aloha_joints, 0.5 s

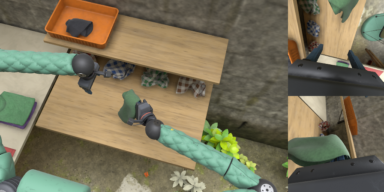R joints 82 61 -86 139 21 -34 -14, 654 -74 314, 67 70 -23, 26 7 96, 5. L joints 116 42 -90 122 104 -92 -15, 622 94 433, 20 0 -98, -98 8 -20, 80. Torso joints 649. Base. Camera -19 -317 1705, 45 12 -89, 28 -96 1
[2.030, 0.738, -1.577, 2.121, 1.814, -1.613, -0.267, 0.73, 1.438, 1.068, -1.504, 2.423, 0.363, -0.594, -0.245, 0.05, 0.649, 0.000, 0.000, 0.000]

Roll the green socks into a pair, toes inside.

[2.030, 0.738, -1.577, 2.121, 1.813, -1.613, -0.267, 0.73, 1.315, 1.066, -1.371, 2.397, 0.601, -0.539, 0.173, 0.00, 0.649, 0.000, 0.000, 0.000]
